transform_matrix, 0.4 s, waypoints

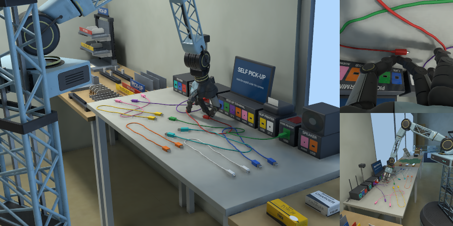R 747 -259 30, 35 -1 -93, 18 98 5, 0, tips 0 -9 174, 30 103 172, 0 6 177, -30 105 171. Base. Camera -932 -1194 705, 78 53 -33, 55 -83 -4
matrix: -0.917 0.182 0.355 0.747 0.189 0.982 -0.014 -0.259 -0.351 0.054 -0.935 0.030; gripper: 0.000; thumb: 0.000 -0.009 0.174; index: 0.030 0.103 0.172; middle: 0.000 0.006 0.177; ring: -0.030 0.105 0.171
base: 0.000 0.000 0.000

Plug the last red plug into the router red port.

matrix: -0.919 0.179 0.352 0.754 0.186 0.982 -0.012 -0.262 -0.348 0.054 -0.936 0.064; thumb: 0.000 0.019 0.157; index: 0.030 0.095 0.176; middle: 0.000 -0.038 0.146; ring: -0.030 0.097 0.175
